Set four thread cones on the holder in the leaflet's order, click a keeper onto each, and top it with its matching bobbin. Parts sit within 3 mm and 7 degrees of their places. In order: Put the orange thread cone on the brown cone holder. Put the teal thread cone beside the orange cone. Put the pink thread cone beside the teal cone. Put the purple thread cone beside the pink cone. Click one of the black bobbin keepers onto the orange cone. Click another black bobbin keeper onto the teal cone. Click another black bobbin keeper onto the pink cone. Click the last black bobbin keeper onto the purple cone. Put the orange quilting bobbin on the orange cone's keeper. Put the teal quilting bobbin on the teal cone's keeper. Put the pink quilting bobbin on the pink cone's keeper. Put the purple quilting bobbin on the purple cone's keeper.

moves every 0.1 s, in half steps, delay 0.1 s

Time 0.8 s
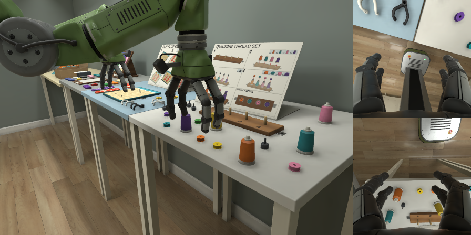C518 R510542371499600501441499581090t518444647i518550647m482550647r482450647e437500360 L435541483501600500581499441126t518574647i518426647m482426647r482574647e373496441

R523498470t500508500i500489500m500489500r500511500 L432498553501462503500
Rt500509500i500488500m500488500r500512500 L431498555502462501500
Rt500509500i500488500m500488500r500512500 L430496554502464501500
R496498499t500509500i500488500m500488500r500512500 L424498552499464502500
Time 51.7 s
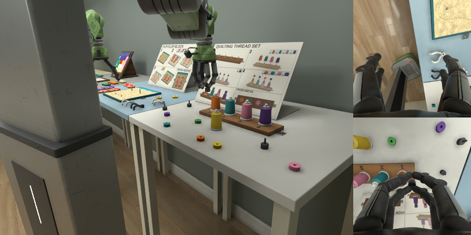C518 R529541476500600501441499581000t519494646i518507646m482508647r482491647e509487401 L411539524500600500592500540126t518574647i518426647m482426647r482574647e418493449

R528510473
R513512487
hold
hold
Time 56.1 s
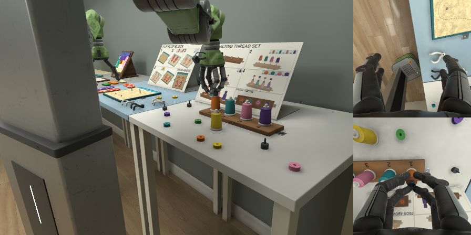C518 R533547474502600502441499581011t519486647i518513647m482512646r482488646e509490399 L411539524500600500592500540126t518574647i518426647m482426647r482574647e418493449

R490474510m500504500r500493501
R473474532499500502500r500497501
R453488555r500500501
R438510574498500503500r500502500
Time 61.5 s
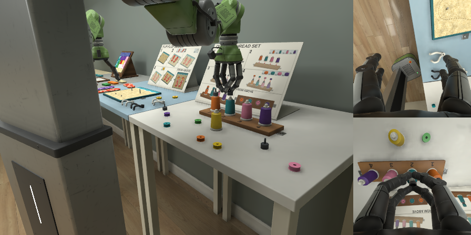C518 R544543457499600500441499580000t519493646i518506646m482510646r482493647e509492389 L411539524500600500592500540126t518574647i518426647m482426647r482574647e418493449

R501500498
R501502496
R502506494499500497500
R501508496
R499510497
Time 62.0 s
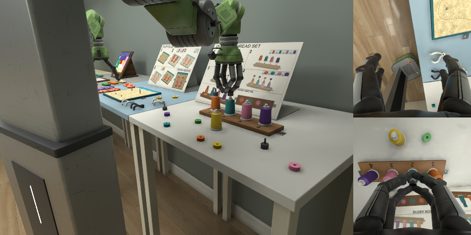C518 R545544457501600500441500581000t519493646i518506646m482510646r482493647e509492389 L411539524500600500592500540126t518574647i518426647m482426647r482574647e418493449

R499510497
R499510497
R499510497
R499510497
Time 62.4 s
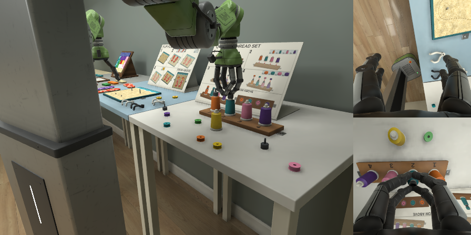C518 R545546457501600500441500580000t519493646i518506646m482510646r482493647e509493389 L411539524500600500592500540126t518574647i518426647m482426647r482574647e419493449

R498512496
R498516496t500502499r500505498
R498520496
R498522496
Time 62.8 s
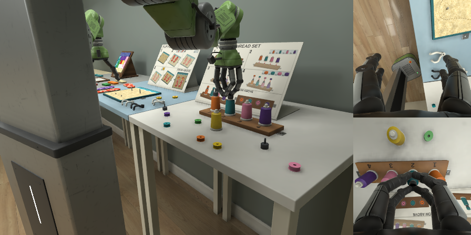C518 R544547457502600501441500581000t519493646i518506646m482510646r482493646e508494389 L411539523500600500592500540126t518574647i518426647m482426647r482574647e418493449

R497526493498500503500i500497499
R497530493
R497534493
R496538492
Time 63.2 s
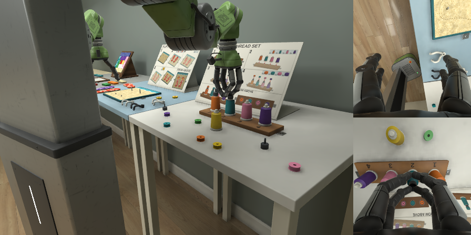C518 R544547457502600502441500581000t519493646i518507646m482510645r482492645e508494388 L411539523500600500592500540126t518574647i518426647m482426647r482574647e419493449

R503500499499500502500
R503500499498500503500
R504502501498500503500
hold
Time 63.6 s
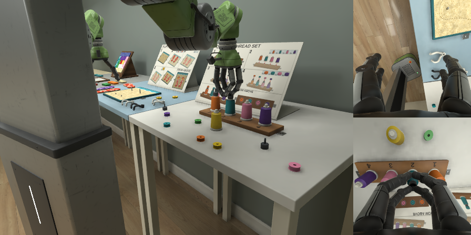C518 R545547457502600502441500581000t519493646i518507646m482510646r482493646e508494388 L411539524500600500592500540126t518574647i518426647m482426647r482574647e418493449

hold
hold
R499502494498500503500r500504499
Rt500498499i500501499m500499499r500500499
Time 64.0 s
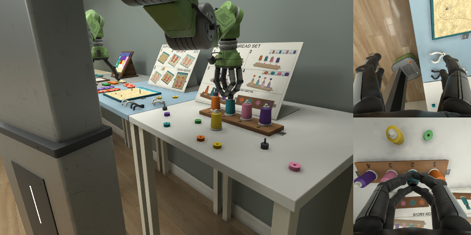C518 R545547457501600501441500581000t519493646i518507646m482510646r482493646e509493389 L411539524500600500592500540126t518574647i518426647m482426647r482574647e418493449

R498500496t500492500i500507500m500503500r500494500
R498498496t500491501i500510501m500505501r500491501
R493482500t500493501m500506501r500491501
R486464507i500504501m500505501
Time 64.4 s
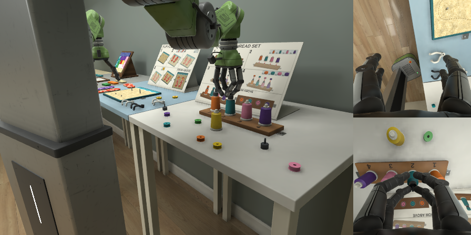C518 R544547457500600500441500581012t519486646i518513646m482513646r482487646e509493389 L411539524500600500592500540126t518574647i518426647m482426647r482574647e418493449

R460458523i500501500m500502500r500498500
R431464540
R412482551
R406500557499500502500
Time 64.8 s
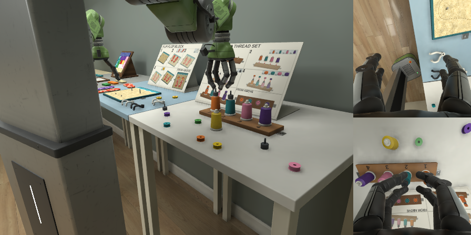C518 R534539463500600500441500581016t519484647i518516647m482516647r482483647e507488393 L411539524500600500592500540126t518574647i518426647m482426647r482574647e419493449

R403514557
R404520556
R404526553
R405528554
